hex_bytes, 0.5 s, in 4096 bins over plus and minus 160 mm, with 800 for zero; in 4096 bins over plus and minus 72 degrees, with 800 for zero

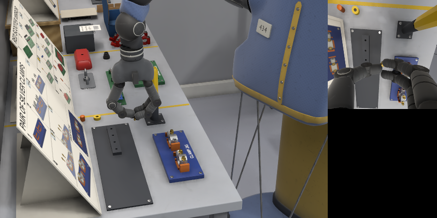R -92 731 1264, 0 100 0, 98 0 21, 0, tips 0 -12 158, 15 9 160, -15 7 159. Base. Camera 813, -1 49 87, 100 2 0

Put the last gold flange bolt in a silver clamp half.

475C0E8157FF7FF810FFF8008008008008008008007EA7FE8007FF7FF
